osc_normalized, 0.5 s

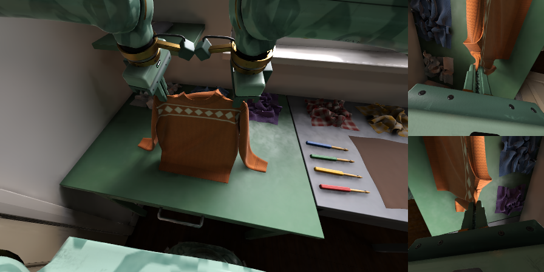R 490 -32 1030, 28 1 -96, 95 14 28, 3. L 490 164 1030, 28 0 -96, -95 14 -28, 4. Base. Head 8 52. Camera 184 11 1268, 61 8 -79, 14 -99 0

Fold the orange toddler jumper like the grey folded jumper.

[0.062, -0.072, 0.317, 0.002, -0.181, 0.003, 0.90, 0.060, -0.079, 0.317, -0.007, -0.189, -0.001, 0.89, 0.000, 0.000, 0.000, 0.000, 0.000]
